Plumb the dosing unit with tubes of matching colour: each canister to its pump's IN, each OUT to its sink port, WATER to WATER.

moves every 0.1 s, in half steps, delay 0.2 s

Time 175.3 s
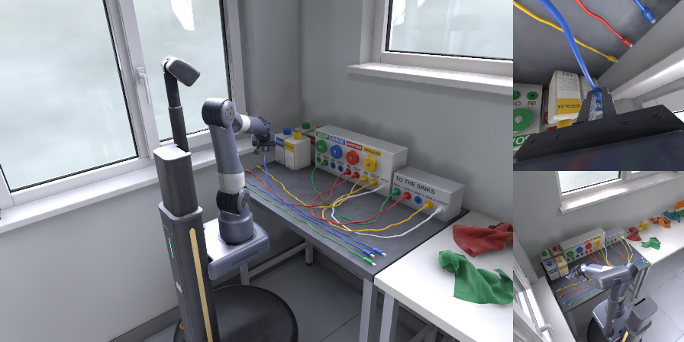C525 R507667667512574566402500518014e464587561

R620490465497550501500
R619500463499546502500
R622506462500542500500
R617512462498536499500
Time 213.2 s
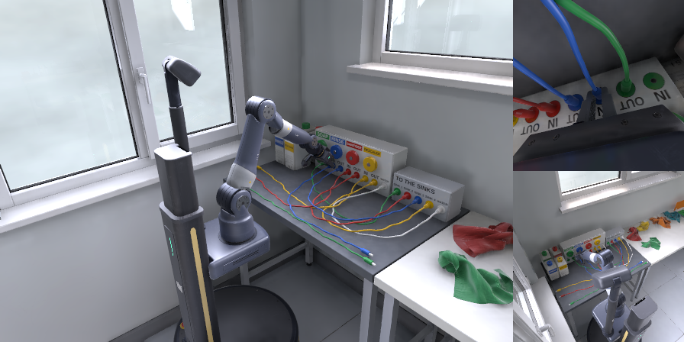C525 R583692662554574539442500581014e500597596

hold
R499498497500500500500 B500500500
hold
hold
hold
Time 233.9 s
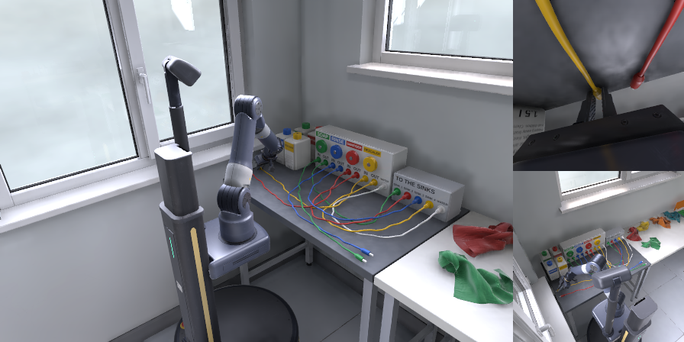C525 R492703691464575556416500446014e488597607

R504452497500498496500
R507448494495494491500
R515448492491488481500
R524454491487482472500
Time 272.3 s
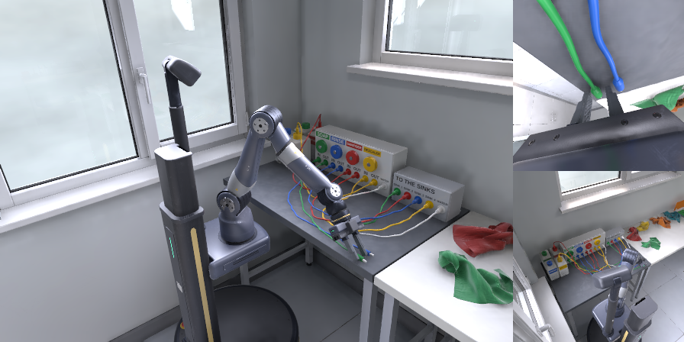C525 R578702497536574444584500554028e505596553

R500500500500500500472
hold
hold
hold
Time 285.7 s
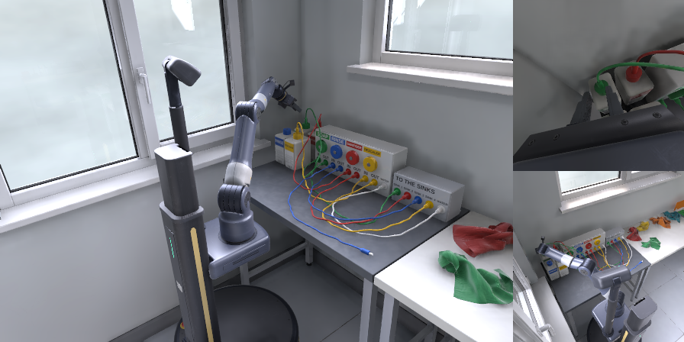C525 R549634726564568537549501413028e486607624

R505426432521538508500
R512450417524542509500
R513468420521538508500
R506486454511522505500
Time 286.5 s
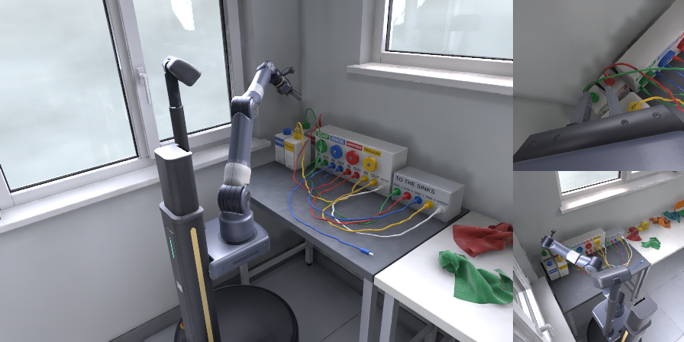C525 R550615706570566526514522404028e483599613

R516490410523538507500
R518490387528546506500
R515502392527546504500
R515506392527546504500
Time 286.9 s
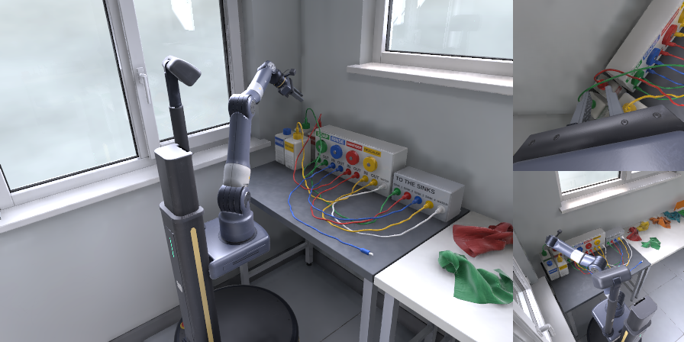C525 R552614693573566520496533406028e482595606

R516508390529544505500
R517512389529546505500
R516514390529546505500
R516516390530546503500
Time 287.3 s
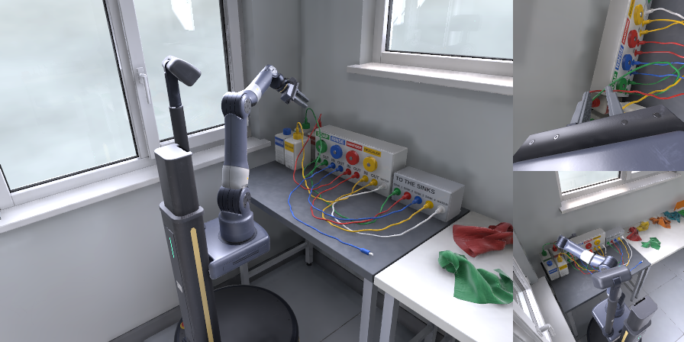C525 R556615670576564510466552421028e477589590

R516520390529544500500
R515522392529546498500
R516524395529546498500
R516526395529544498500
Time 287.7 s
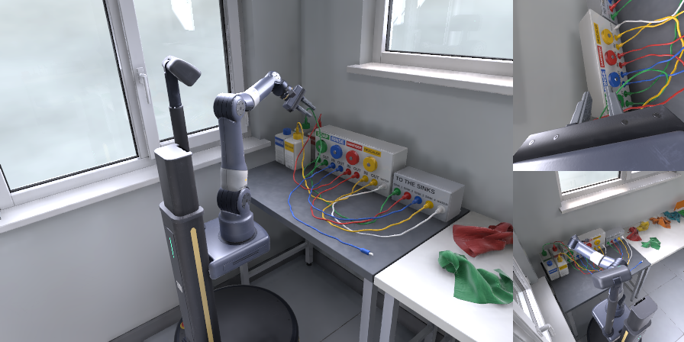C525 R559620646577564498444566451028e472587576

R516526390529544498500
R515526392530544497500
R514530394530546497500
R513532396529544494500
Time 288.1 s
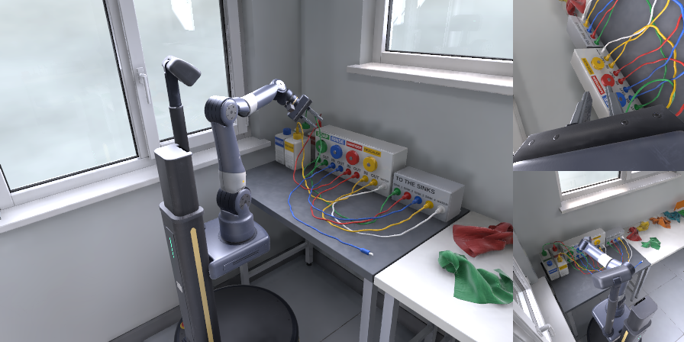C525 R562625623576564488435575488028e466587565

R513534396529544494500
R513534396529544494500
R515536397530544492500
R514536399530544492500
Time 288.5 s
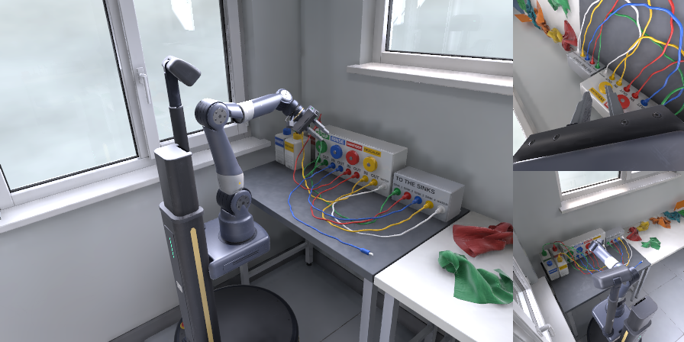C525 R565632600573565478440576527028e458588560

R513536398528544491500
R514540399529546489500
R513544400529546489500
R513546400529544489500
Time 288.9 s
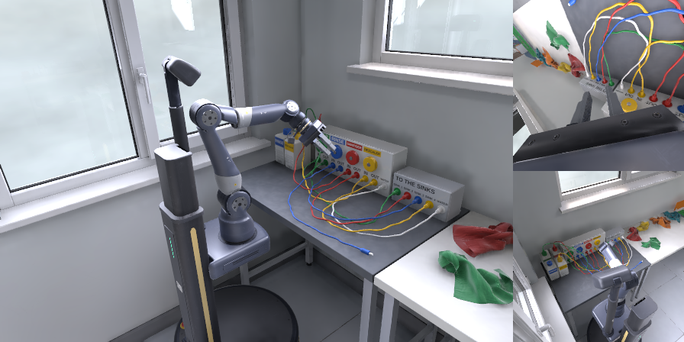C525 R568641578569566470460569560028e452589561

R513546400528544487500
R515548401528544487500
R514550403527544489500
R515552407528544487500
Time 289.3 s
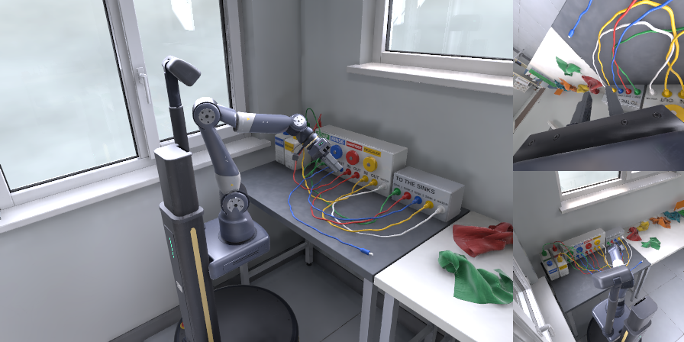C525 R571651556564568463490555583028e452588566

R514558409526546486500
R513562411526546486500
R511562415525544485500
R510566421526544483500
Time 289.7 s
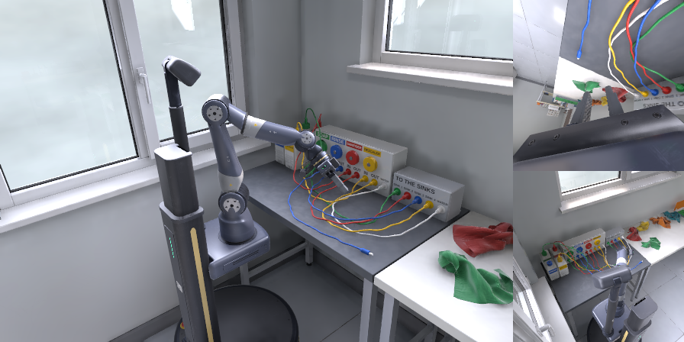C525 R573663536557570457524536590028e461587570

R512572428526544483500
R509576442525540485500
R507578452522538486500
R504560467516528490500
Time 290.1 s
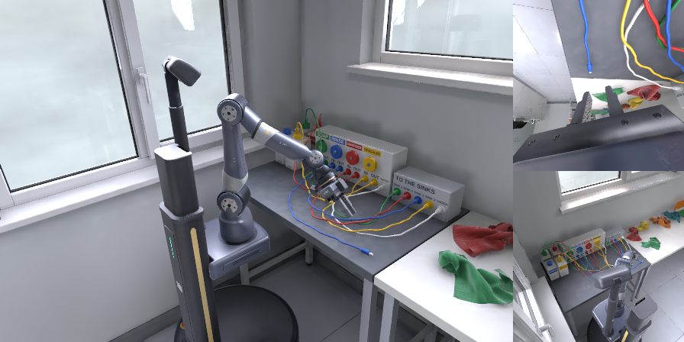C525 R575678520551573454556513582028e476587567

R502536481510518493500
R500516491504510495500
R500508496
R501502498500502500500
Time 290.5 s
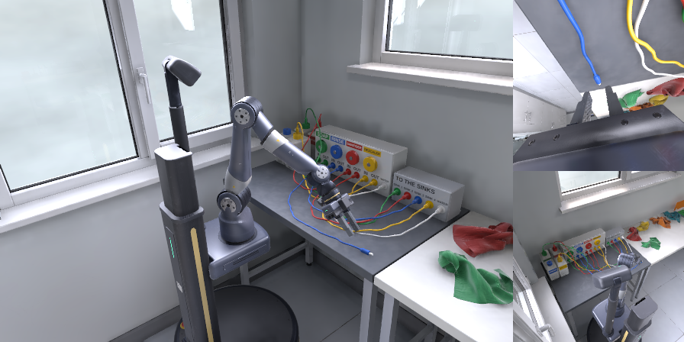C525 R576689513547574453570501571028e488589563

R500500500
hold
hold
hold
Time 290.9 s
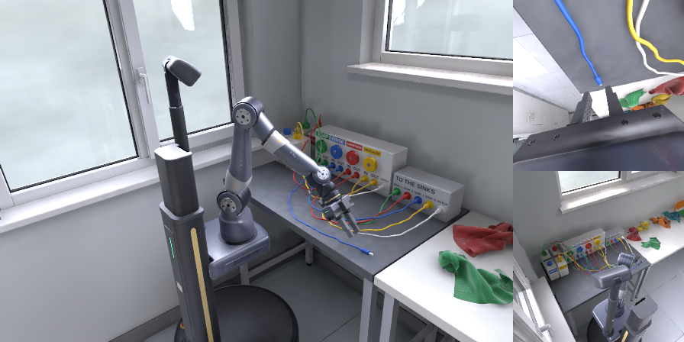C525 R576690513547574452572500570028e489589562

hold
hold
R499500502
R498502504
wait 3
R508506493
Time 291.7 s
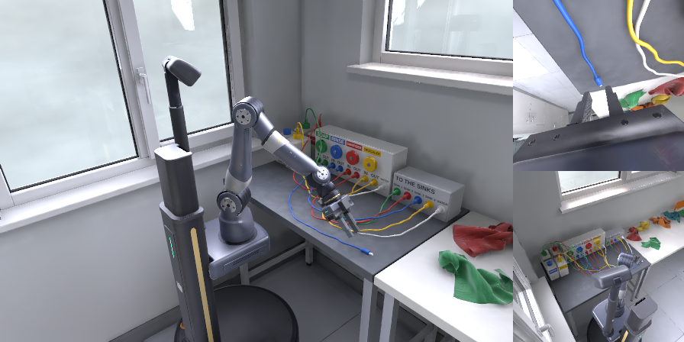C525 R576690514547574452571500570028e489589562

R516514485
R526526472
R533534467
R531536471500498500500
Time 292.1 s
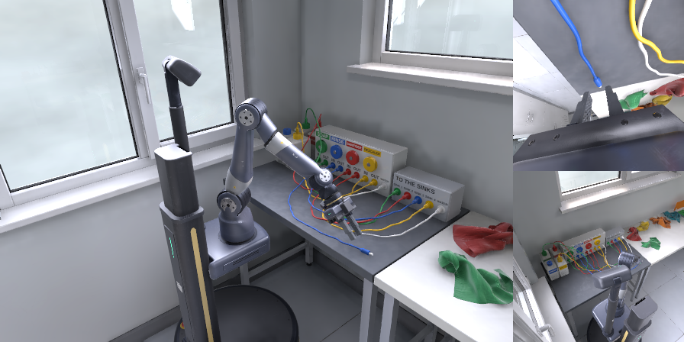C525 R578692511547574452571500570028e492590561

R524532478
R513524486
R505520494
R501514498
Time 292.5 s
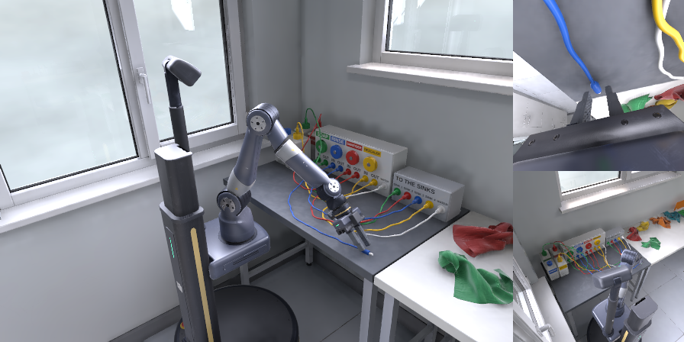C525 R584700506547574453571500571028e502594556

R500510500
hold
hold
hold
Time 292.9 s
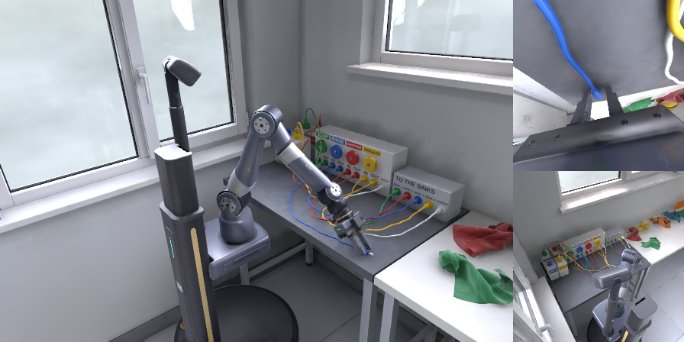C525 R585703505547574453571500571028e505596554

R500500500500500500472
hold
hold
hold
hold
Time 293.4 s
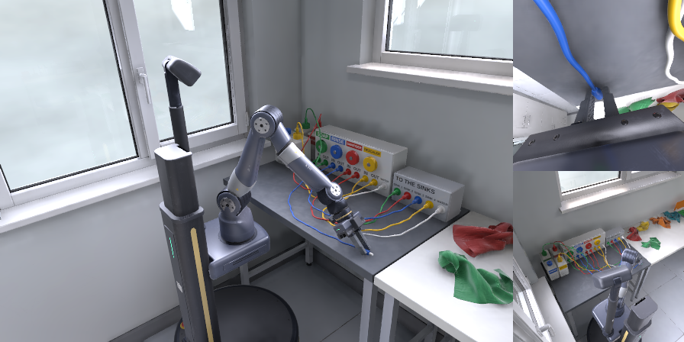C525 R585703505547574453571500571016e505596554

hold
R500494500
R499484502
R497468505500498500500
R495454511497496501500
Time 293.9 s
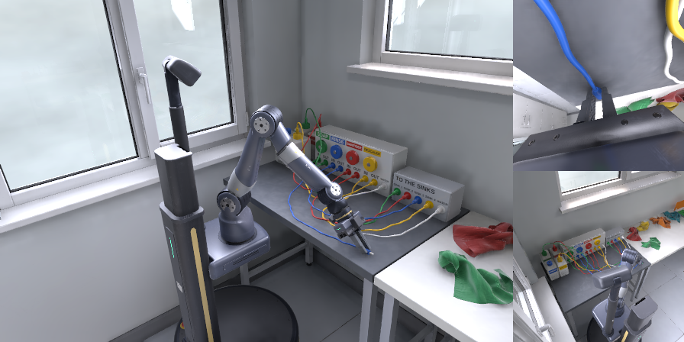C525 R585702505547574453571500571014e505596554

R488450525493486506500
R480458548487474509500
R473468567481464513500
R469474576477458516500
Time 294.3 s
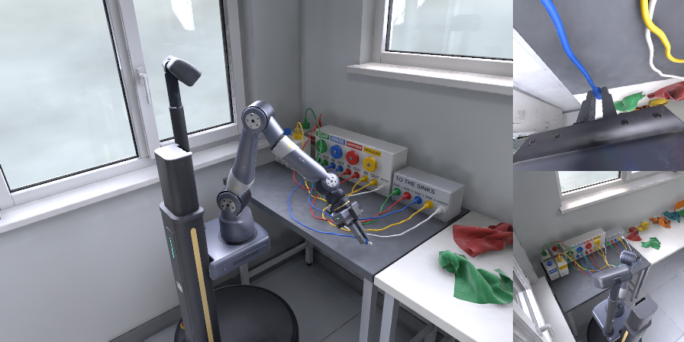C525 R583693509549574454565505576014e498592558

R466476581477454516500
R466478583476454518500
R466478583476454518500
R466478583475454515500
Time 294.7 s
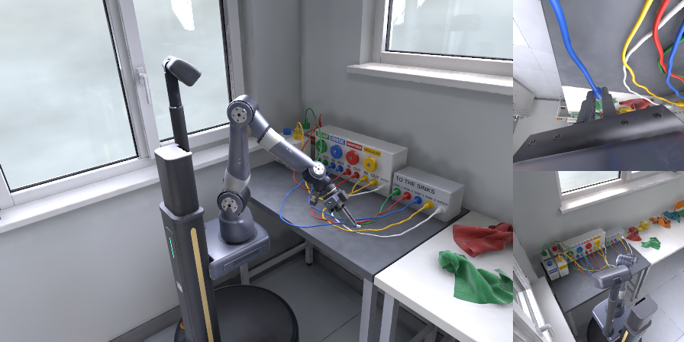C525 R576687526555572458537525590014e485588565

R465478585476456513500
R466478583476456513500
R473484562480464510500
R488492530
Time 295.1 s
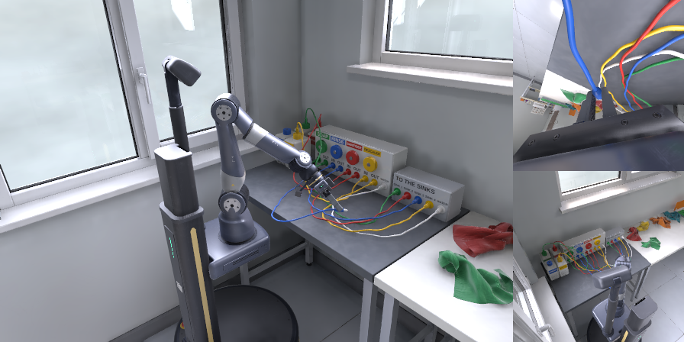C525 R569682545560571463501545589014e470587569

hold
hold
hold
hold
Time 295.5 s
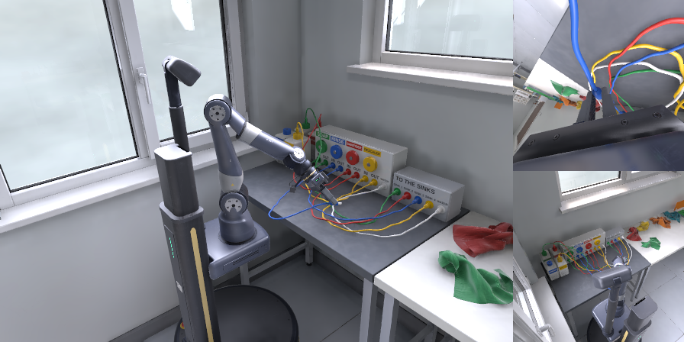C525 R566680551562571466490550586014e463587569

R486490535489480506500
R471480572477460511500
R461476588473454511500
R463478584473454510500
R465478585473454510500
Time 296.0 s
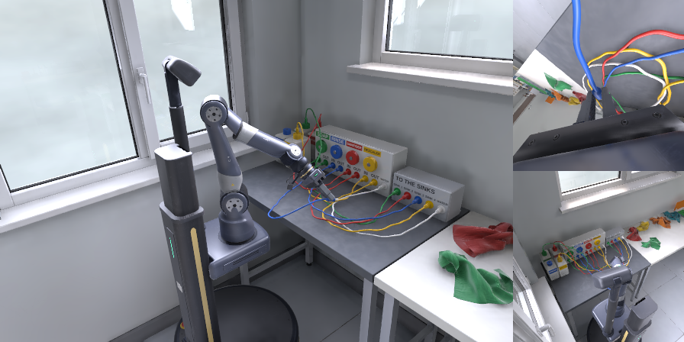C525 R563678558564570469476557578014e457587568

R464478587472454509500
R464478587472454509500
R464476587472454509500
R463476589470454508500
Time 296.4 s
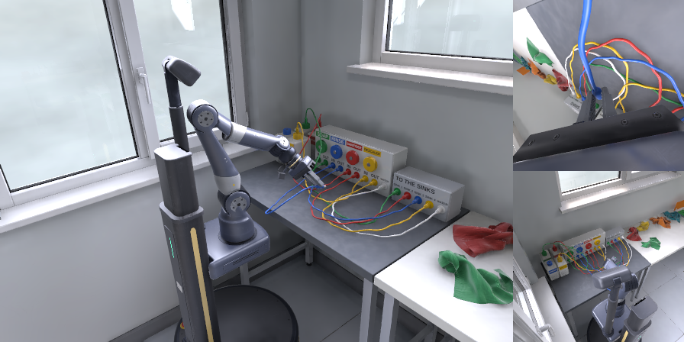C525 R555673577569569477449569552014e449589560

R463476589471454506500
R466476588471454504500
R466478588471454504500
R466478588470454503500
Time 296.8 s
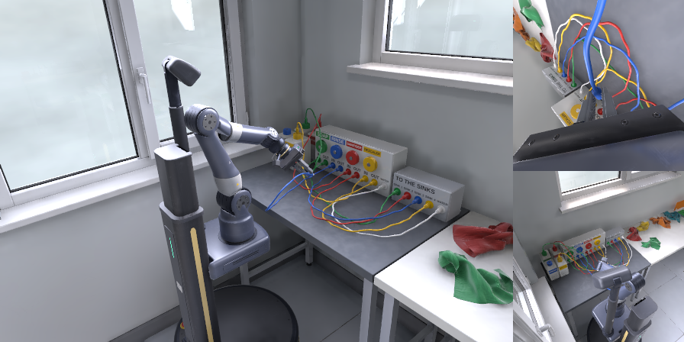C525 R547667596572568485434573516014e450590552

R465476590471452502500
R467476590471454502500
R467476590471454502500
R468476591470454499500
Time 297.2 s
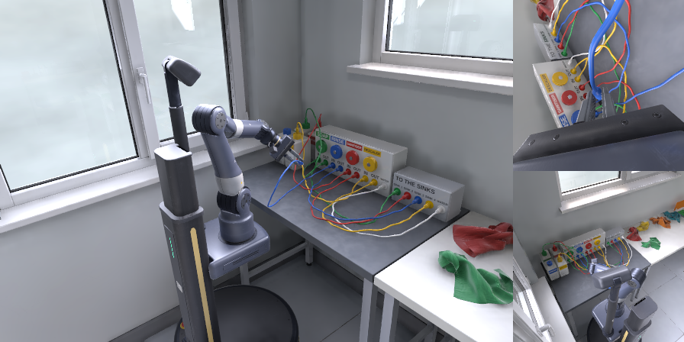C525 R540662615574567495434571476014e458589550

R469476589470454497500
R469478589470454497500
R471478586473456496500
R473476587473456496500
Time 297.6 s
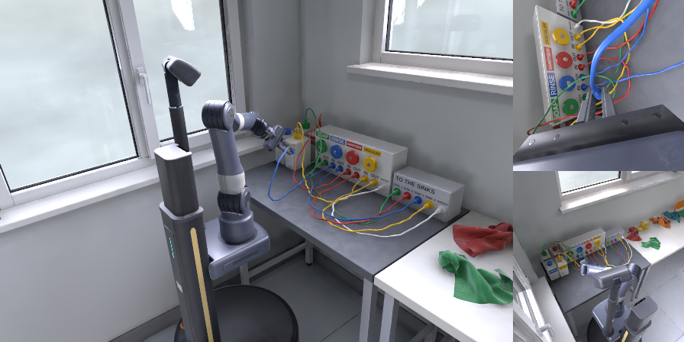C525 R532657635574567505449561440014e464588556

R474476589471454495500
R476478590472454494500
R477476591473454492500
R482476591473454492500
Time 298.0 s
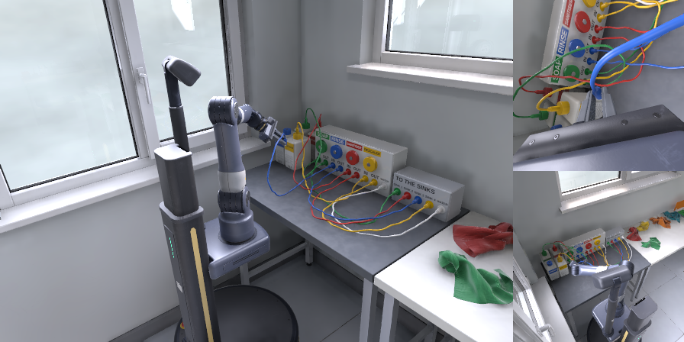C525 R526652654573567515475546415014e468587566

R485478594473454492500
R492478593474454490500
R499480592475454488500
R511482589475456488500
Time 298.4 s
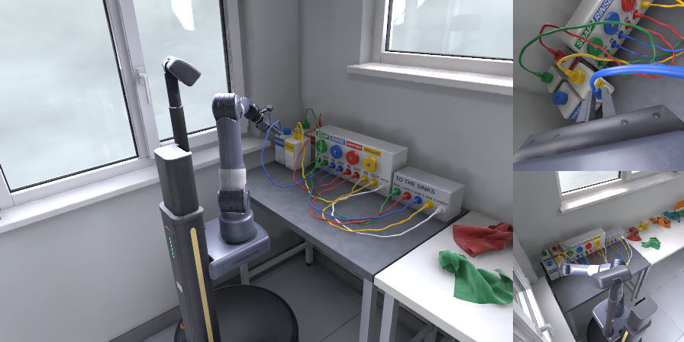C525 R522648675570567525508527404014e470587578

R521484578477458487500
R521488554485468491500
R516492532492480494500
R510496516495490496500
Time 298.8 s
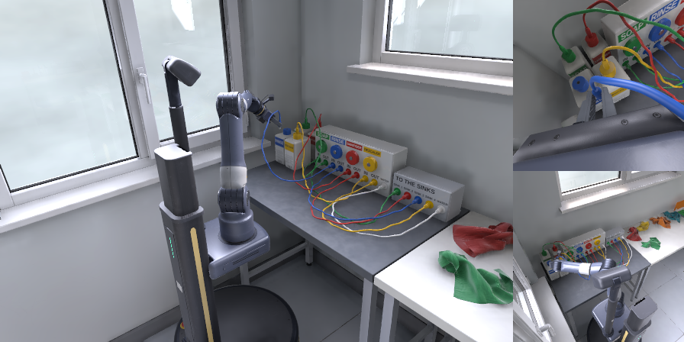C525 R523644694566567534541506409014e472589591

R506498507496496498500
hold
hold
hold
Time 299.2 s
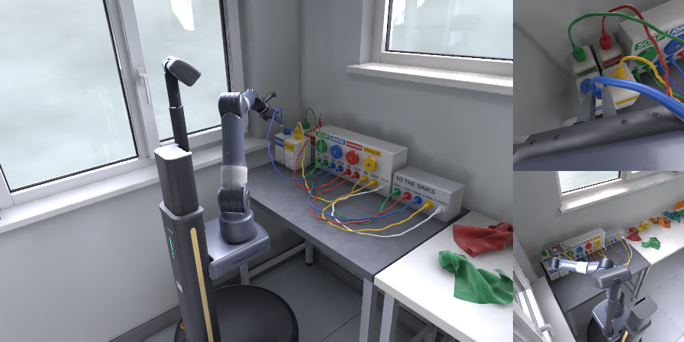C525 R526643699565567537550500413014e473590595

hold
hold
hold
hold
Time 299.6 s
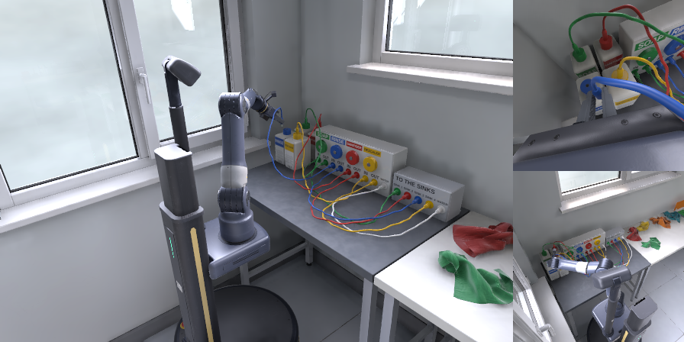C525 R526643699565567537550500413014e473590595

R501498494
hold
R502498496
hold
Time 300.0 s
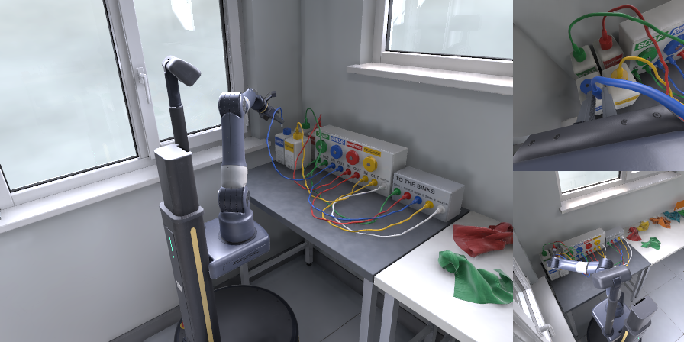C525 R526643699565567537549500413014e473590595

hold
R504502506
R508506515
R516512527
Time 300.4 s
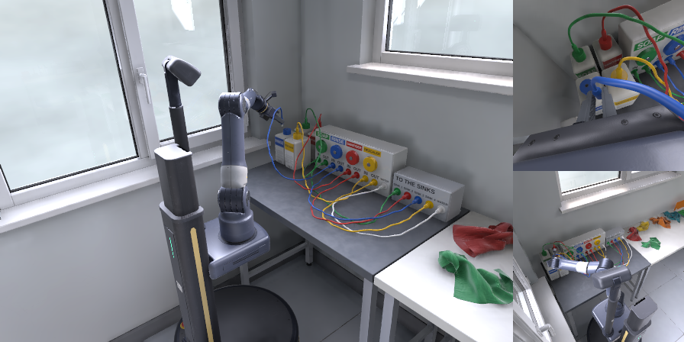C525 R526643699565567537549500413014e473590595

R522516539
R525520545
R525518545
R521516534
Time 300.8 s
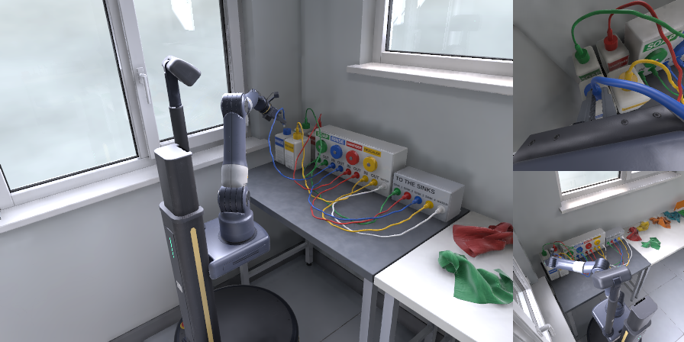C525 R530646706565567536549500413014e475593601

R514516522
R507516510
R501514503
R501512498
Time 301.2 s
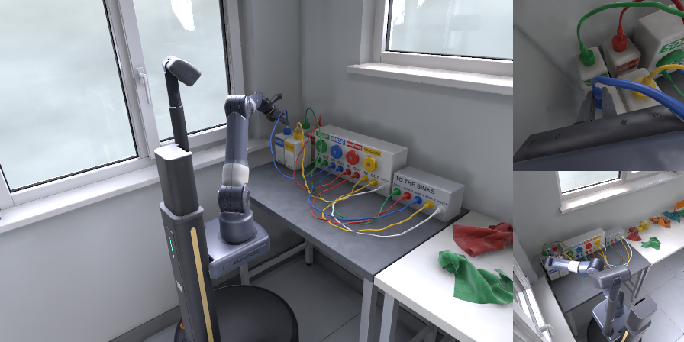C525 R534651713565567537549500413014e477596609

R501510498499500502500
R501514498
R501516498
hold
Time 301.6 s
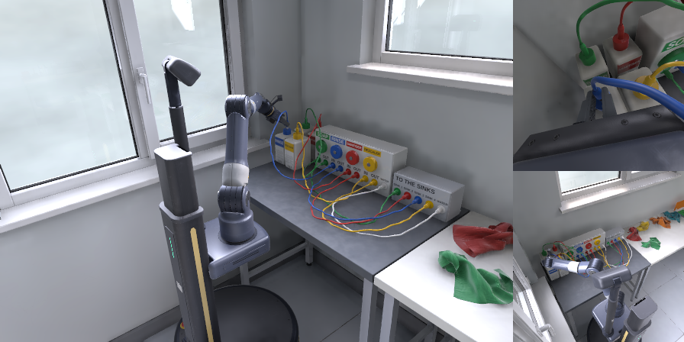C525 R534652714565566537549500413014e478597610

hold
R501510498
R500504496
R496492489
R490480480
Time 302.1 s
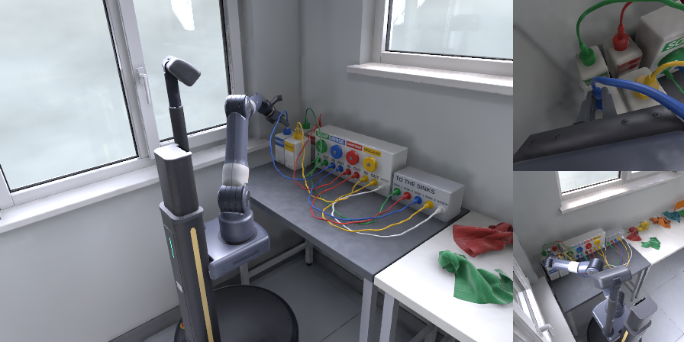C525 R534652714565566537549500413014e478597610

R482472467501500498500
R477472454501500498500
R475472451
R476476451
